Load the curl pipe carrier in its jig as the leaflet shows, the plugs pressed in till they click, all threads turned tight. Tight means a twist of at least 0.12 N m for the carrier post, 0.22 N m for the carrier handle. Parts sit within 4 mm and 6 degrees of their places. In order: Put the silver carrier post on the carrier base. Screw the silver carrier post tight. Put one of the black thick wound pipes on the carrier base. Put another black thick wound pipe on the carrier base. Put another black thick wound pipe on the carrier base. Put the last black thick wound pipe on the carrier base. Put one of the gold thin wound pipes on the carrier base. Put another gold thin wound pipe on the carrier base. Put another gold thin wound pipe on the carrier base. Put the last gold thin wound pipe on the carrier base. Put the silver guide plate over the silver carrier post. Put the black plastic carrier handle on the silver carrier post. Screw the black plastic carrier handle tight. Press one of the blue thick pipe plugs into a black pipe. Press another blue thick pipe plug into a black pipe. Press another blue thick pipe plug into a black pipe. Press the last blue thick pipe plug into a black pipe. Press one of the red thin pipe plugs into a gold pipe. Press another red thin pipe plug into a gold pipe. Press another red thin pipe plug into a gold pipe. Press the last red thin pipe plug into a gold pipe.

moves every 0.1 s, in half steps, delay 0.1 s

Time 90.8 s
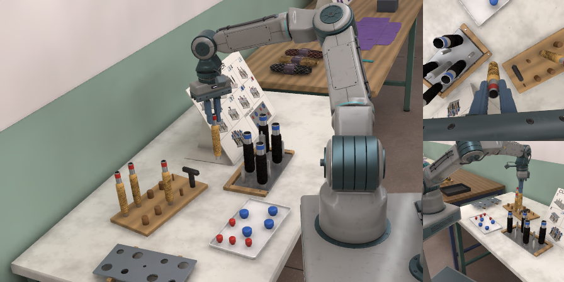C527 R491669604500600500411500454015e572597573

R576518521e561510493
R547538511
R519538506
R506526501
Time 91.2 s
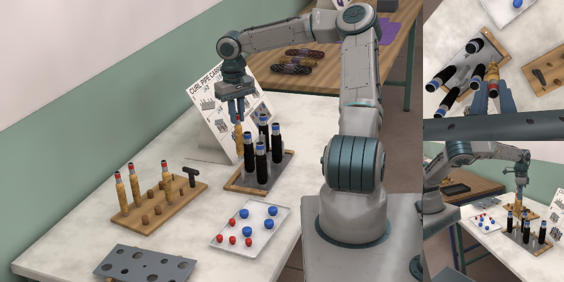C527 R502674607500600500411500454015e581599572

R500512500
R500504500
hold
hold
R500514498
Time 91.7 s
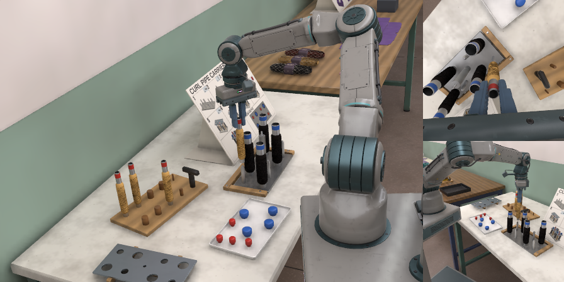C527 R502676608500600500411500454015e582600572

R500532498
R500548498
R498556500
R500558500
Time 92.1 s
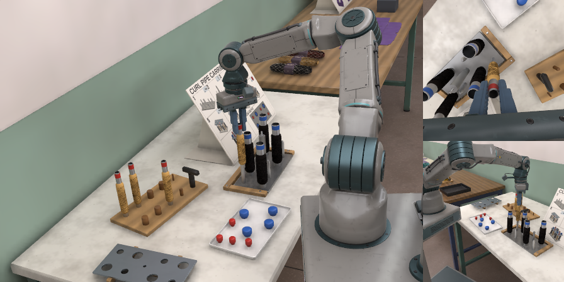C527 R503684607500600499411500454015e581604575

R500554500
R500540500
R500524500
R500512500
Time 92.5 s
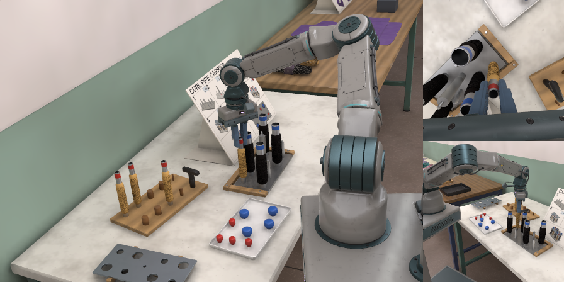C527 R502694607500600499411500454015e581608577

hold
hold
R500502500500500500512
hold
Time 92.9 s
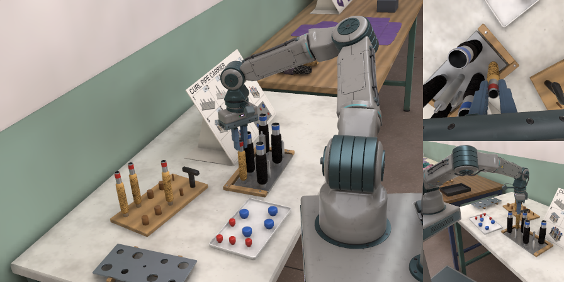C527 R502695607500600500411500454015e581608577

hold
hold
R500496500
R500484500
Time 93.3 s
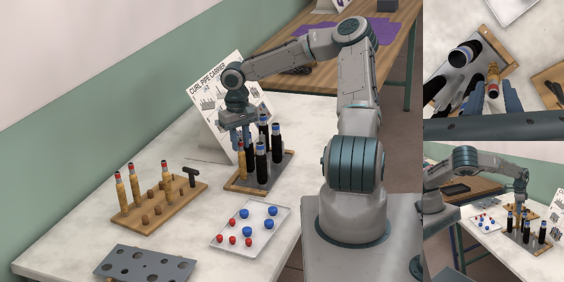C527 R502695607500600500411500454027e581608577

R498466498e505490494
R496438498
R487416494500500500505
R456424479
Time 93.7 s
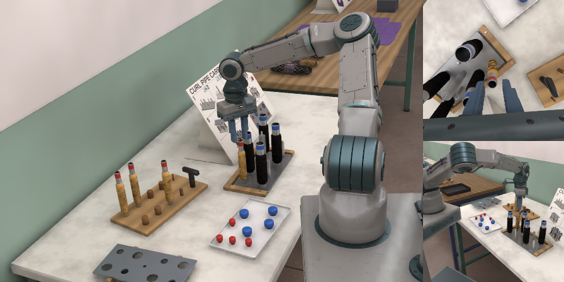C527 R502685607500600500411500454027e581605576

R422450465
R396482456
R387500453
R385508450e406514511
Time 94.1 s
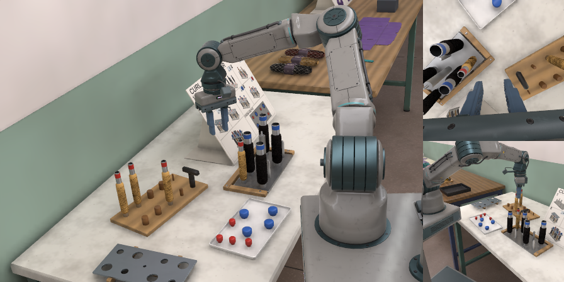C527 R481677598500600500411500454032e565600575

R385510450e402520509
R389510451e403518501
R397508454e406518495
R414508462
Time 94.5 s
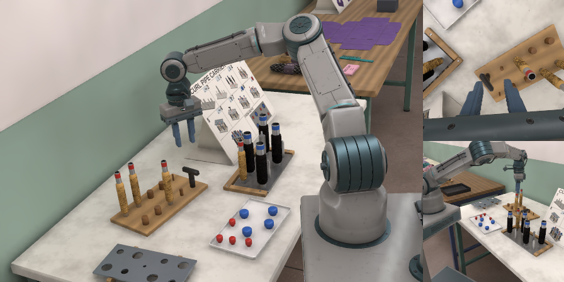C527 R458679587500600500411500454032e544604576

R431506472
R454506481
R473506487
R489502495
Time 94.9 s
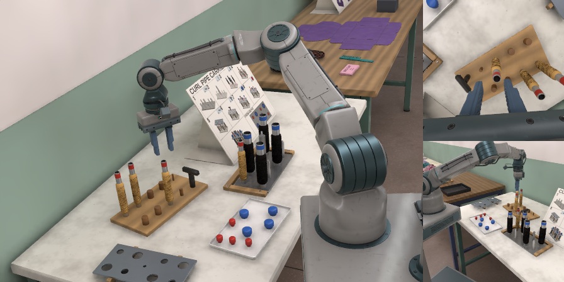C527 R447680583500600500411500454032e534606574

hold
hold
hold
R500516502
R500534502
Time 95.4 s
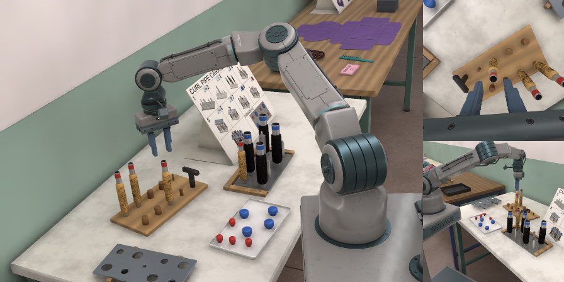C527 R446680583500600500411500454032e533607574

R500550502
R500552500
R500542500
R500526500
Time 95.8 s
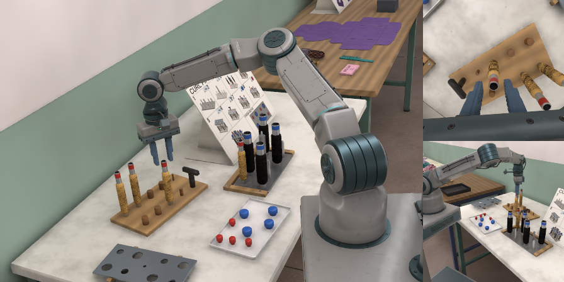C527 R446691583500600500411500454032e532612576

R500514498
hold
R500502500
R500500500500500500480
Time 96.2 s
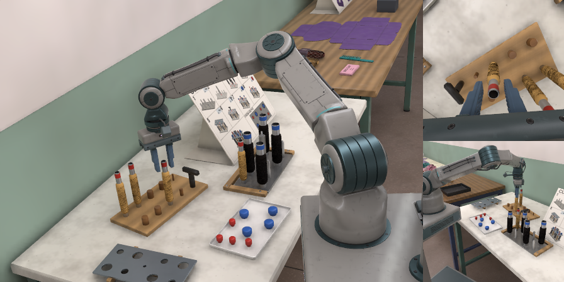C527 R446693583500600500411500454032e532613576

hold
hold
hold
hold
R502500500500500500496
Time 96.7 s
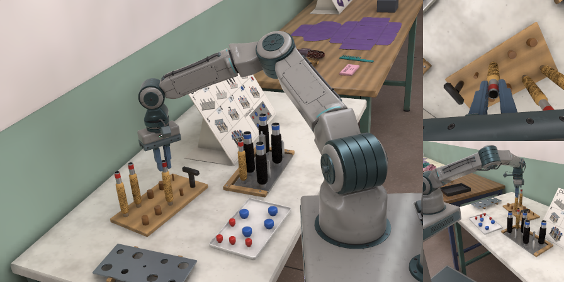C527 R446693583500600500411500454015e532613576

hold
hold
hold
R498482500
R500462500
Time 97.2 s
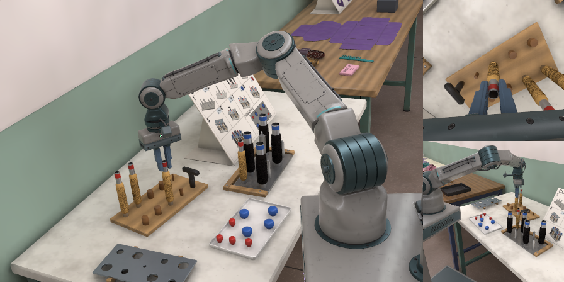C527 R446692583500600500411500454015e532612576

R504428500
R510400503
R525384509
R544386517
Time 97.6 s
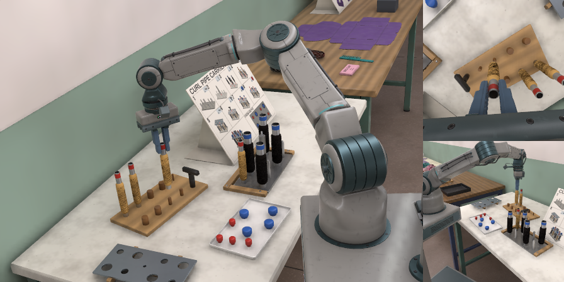C527 R448676583500600500411500454015e534606574

R573406529e571456492
R600432538
R616458544
R622472544
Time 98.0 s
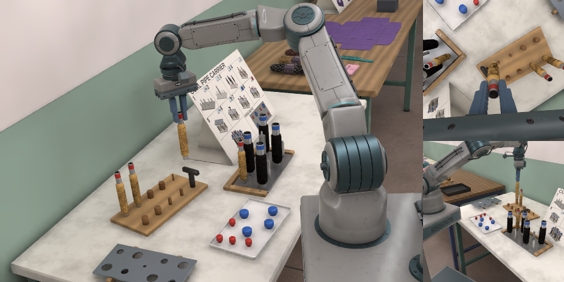C527 R465658590500600500411500454015e549596572

R622480544
R623480546e600490485
R623480546e597496483
R623484546
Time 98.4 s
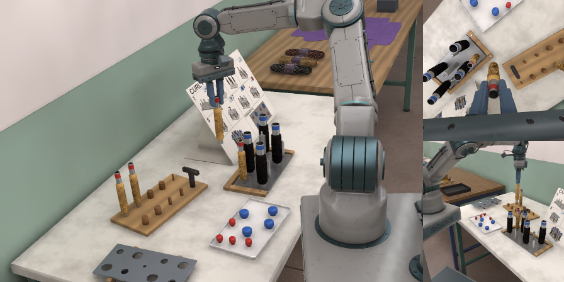C527 R491653600500600500411500454015e571591569

R622496544
R614516543
R591556535
R562590523e549542510
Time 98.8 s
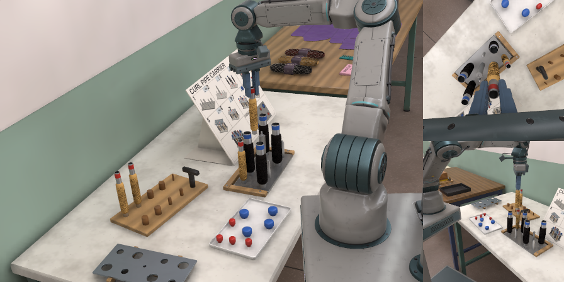C527 R518657610500600500411500454015e593593564

R533594514e530544516
R513580508e514534516
R504556500e505522511
R500532500e503514506
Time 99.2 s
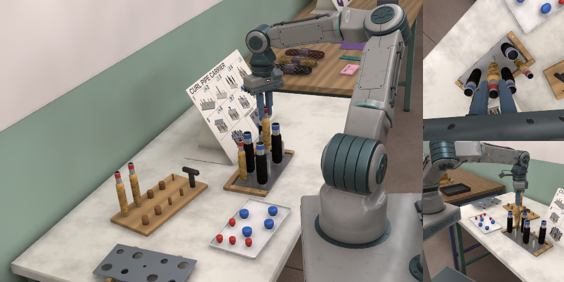C527 R523674612500600500411500454015e597601567

R500514500
R500504500
hold
hold
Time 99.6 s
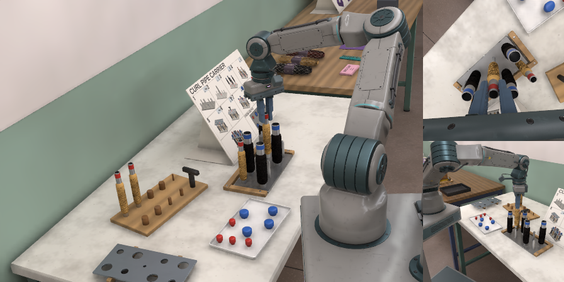C527 R523676612500600500411500454015e598602568

R500514500
R500530500
R500546500
R498556500
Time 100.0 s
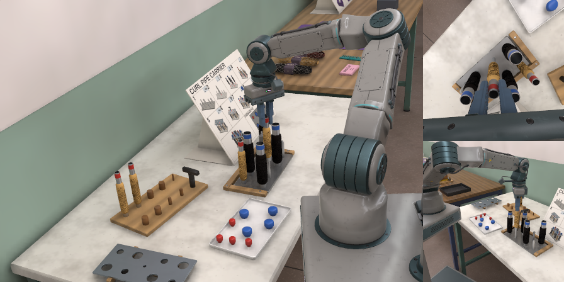C527 R523682612500600500411500454015e598604569

R500558500
R500554500
R500538500
R500522500
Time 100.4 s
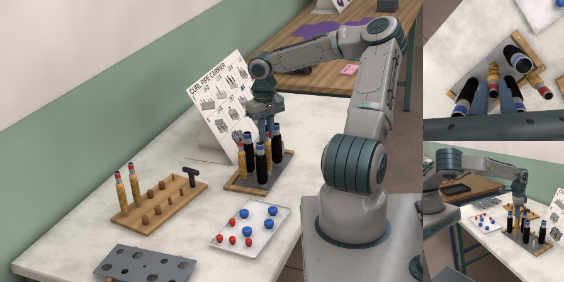C527 R523693612500600499411500454015e597608571

R500512500
R500506500
hold
hold
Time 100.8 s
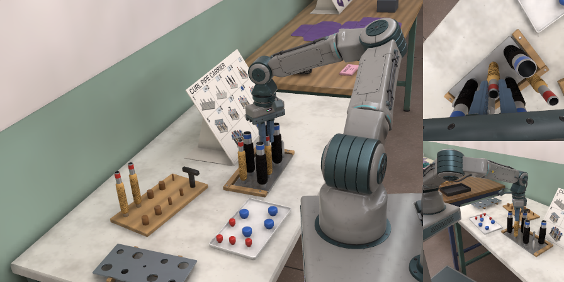C527 R523695612500600500411500454015e597610572

R500500498502500500512
hold
R500500500500500500500
hold
R500498500
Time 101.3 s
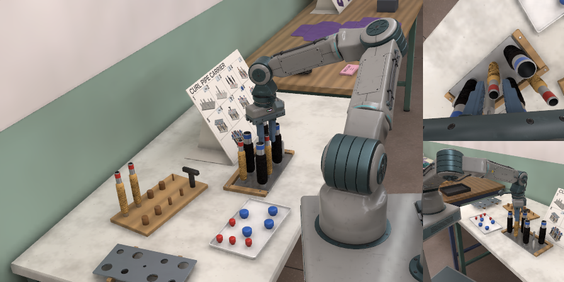C527 R523695612500600500411500454027e597609572

R500482498
R498462500e505488493
R492428501
R479406504500500500505
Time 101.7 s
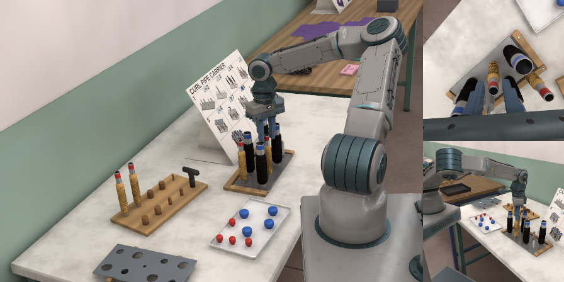C527 R523691612500600500411500454027e598608571

R438424511
R397462520
R372490527e390522546
R368502527
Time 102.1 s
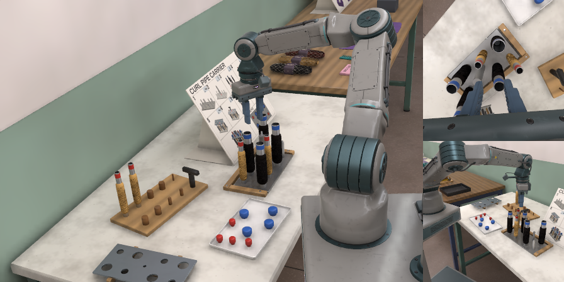C527 R507676616500600500411500454032e581604575

R367506521500500500500
R364506512
R366508497
R367508481
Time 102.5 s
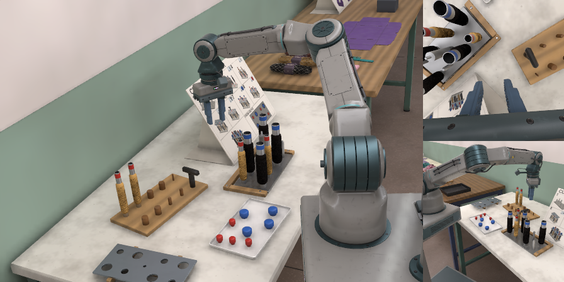C527 R478677619500600499411500453032e554611580

R372506461
R377506446
R387506429
R395504417
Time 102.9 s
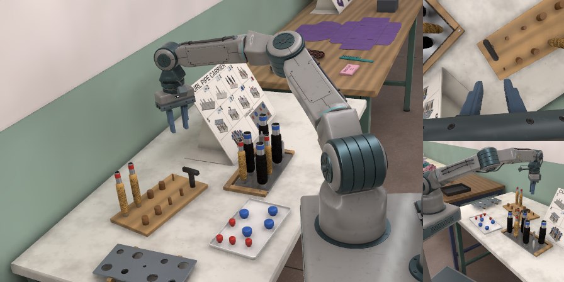C527 R451678610500600500411500454032e531615577

R401504412
R407506413
R422506427
R436504440
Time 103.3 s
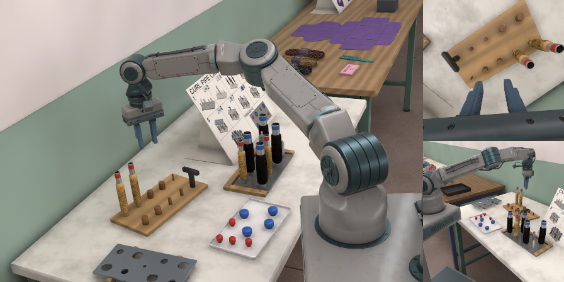C527 R432679593500600500411500454032e518616572

R458502461
R474504477
R489502489
hold
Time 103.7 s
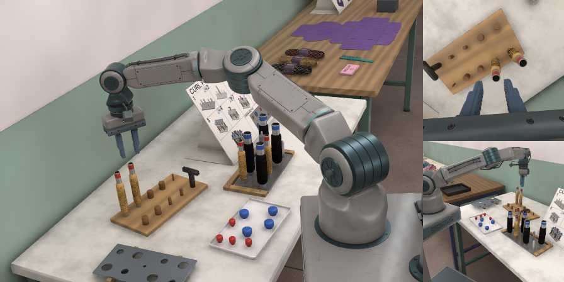C527 R422680583500600500411500454032e509617567

hold
hold
R500516502
R498534504
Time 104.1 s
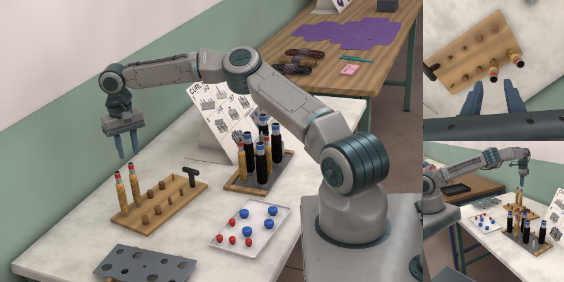C527 R422680583500600500411500454032e509617567

R498550504
R500552502
R500542500
R500526500
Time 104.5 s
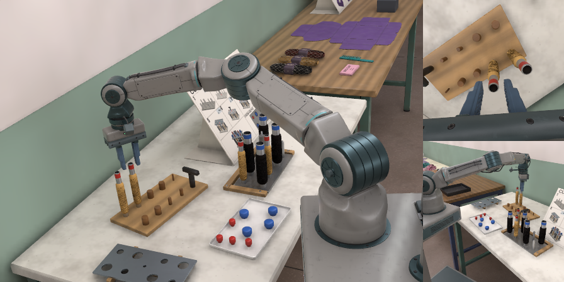C527 R422691584500600500411500453032e508623568

R500512500
R502506500
hold
hold
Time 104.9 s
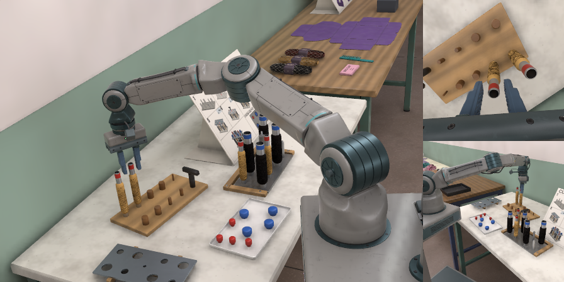C527 R422693584500600500411500453032e508624568

R500500500500500500480
hold
hold
hold
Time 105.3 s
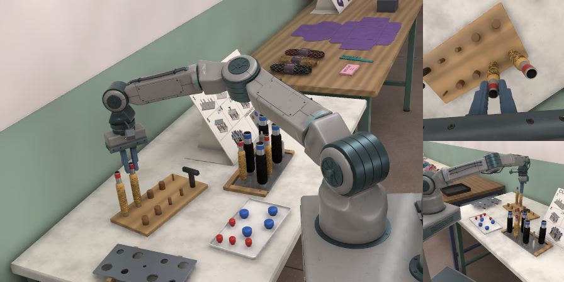C527 R422693584500600500411500453015e508624568

hold
R498500498500500500496
hold
hold
hold
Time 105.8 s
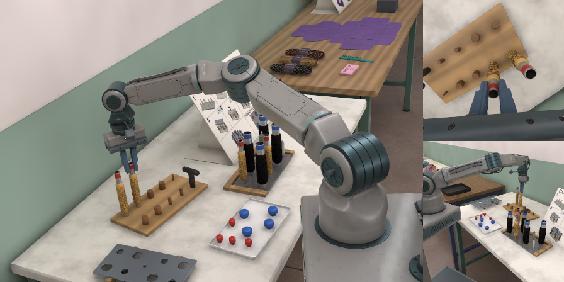C527 R422693584500600500411500453015e508624568

R500484500
R502460500
R504424502
R511398507
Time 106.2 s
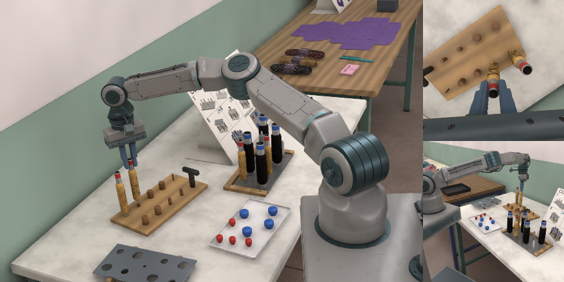C527 R422685584500600500411500453015e509620567

R538396520
R566412536e560456519
R595452553
R611492563
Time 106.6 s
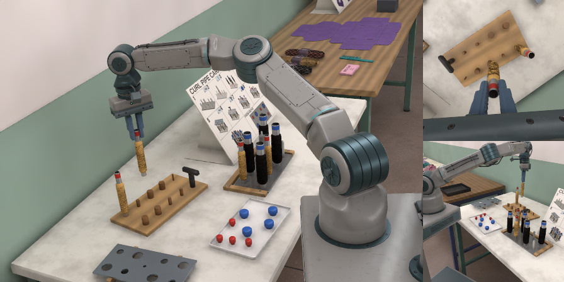C527 R432667589499600501411500453015e516611568

R619510566
R619512564
R619512564
R617512566
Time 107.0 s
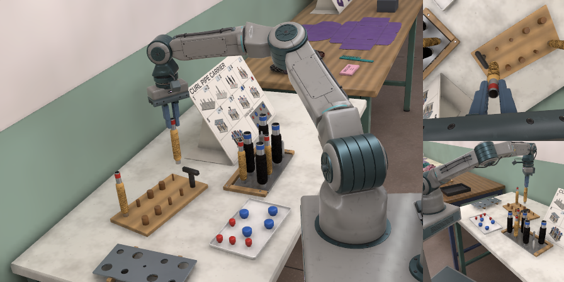C527 R460670605500600500411500454015e545607577

R619512566
R619512566
R619512566
R617512564
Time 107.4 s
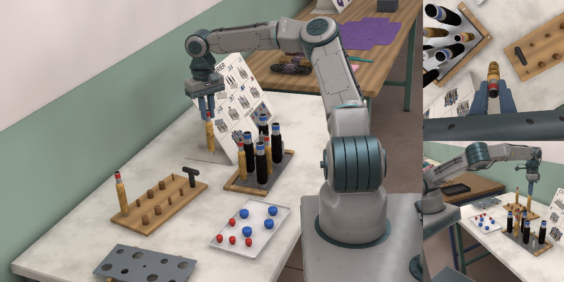C527 R486672620500600500411500454015e564607579

R615512564e574516501
R612512561
R597510553
R576508541
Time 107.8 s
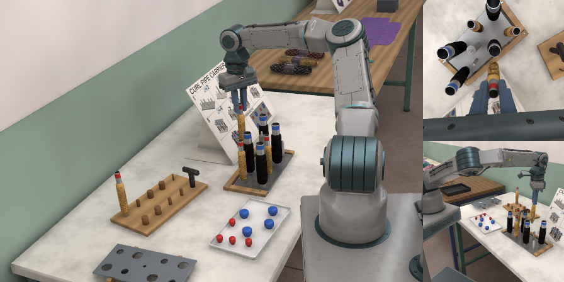C527 R509675633500600500411500454015e579610578

R551506528
R530506518
R513504508
hold
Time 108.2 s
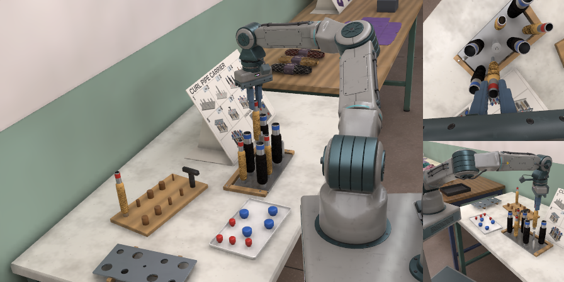C527 R517676637500600500411500453015e582611578

hold
hold
R498514502
R498532504
R500548504
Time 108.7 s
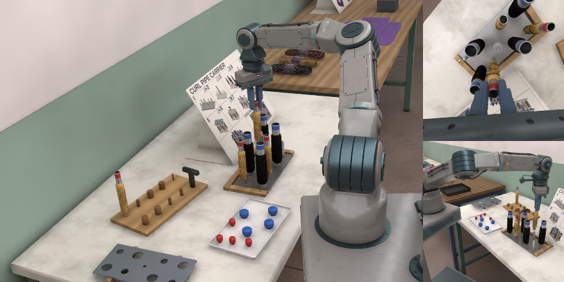C527 R517678638500600500411500454015e582613579

R500554500
R500556498
R500552498
R500538500
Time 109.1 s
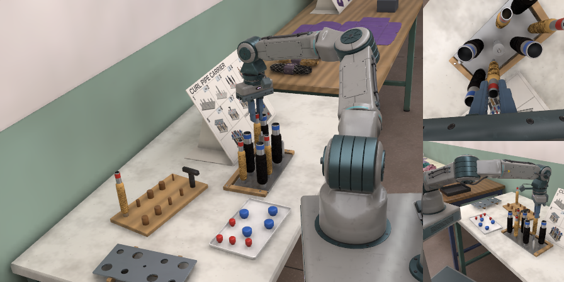C527 R517690638500600500412500453015e583618580

R500524500
R498512500
R500506500
R500502500
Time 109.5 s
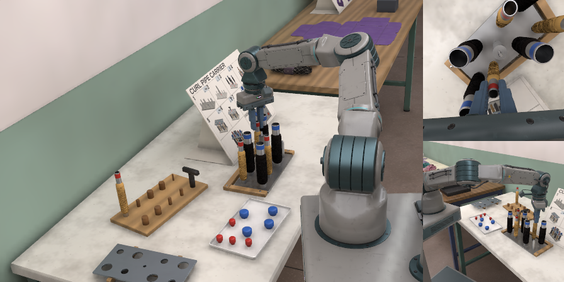C527 R517695638500600500411500454015e583620581

hold
hold
R500500500500500500512
hold
hold
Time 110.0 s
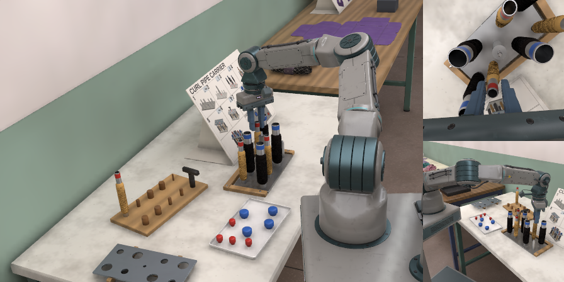C527 R517695638500600500411500453027e583620581

hold
R500492500
R500476500
R496446498
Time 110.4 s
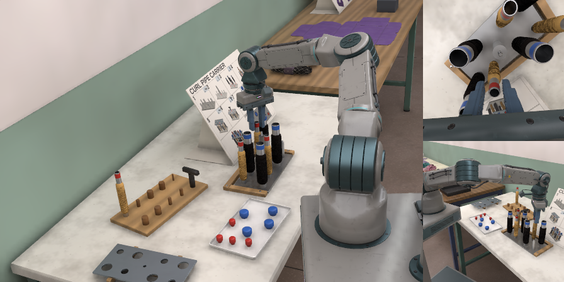C527 R517694638500600500411500453027e583620581

R493414495
R472404481500500500505
R442414463e471460491
R414444446
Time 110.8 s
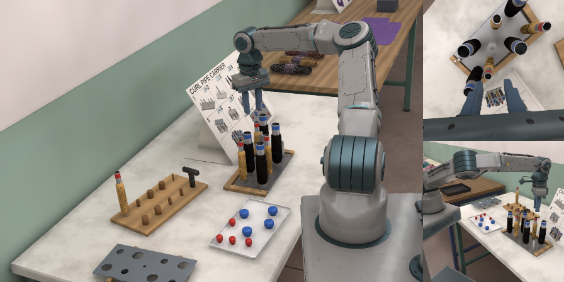C527 R511674634500600500411500454032e579610578

R397480436
R389504431
R387512431
R387510431
